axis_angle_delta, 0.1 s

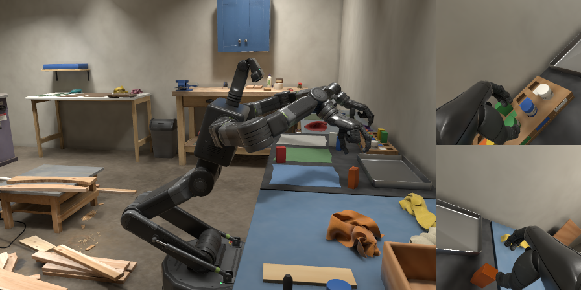R 579 -360 137, 22 -13 -97, 83 -49 26, 52, tips 15 13 124, 23 81 126, 6 80 125, -10 40 66, -21 39 60. L 717 206 121, 27 -7 -96, -92 27 -28, 44, tips 15 -17 124, 23 -76 125, 6 -76 126, -10 -40 66, -21 -39 60. Base. Camera 320 -1647 459, -17 96 -24, 99 17 -2

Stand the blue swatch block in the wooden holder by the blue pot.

right position: 0.0 0.0 0.0; gripper: 5.2; thumb: 0.0 -0.1 0.0; index: 0.0 0.0 0.0; middle: 0.0 0.0 0.0; ring: 0.0 0.0 0.0; little: 0.1 0.0 0.0
left position: -5.0 -1.5 0.1; rotation: -0.06 -0.08 -0.99 6.5; gripper: 4.7; thumb: 0.0 0.2 0.0; index: 0.0 -0.2 0.0; middle: 0.0 -0.2 -0.1; ring: 0.0 0.0 0.0; little: 0.0 0.0 0.0
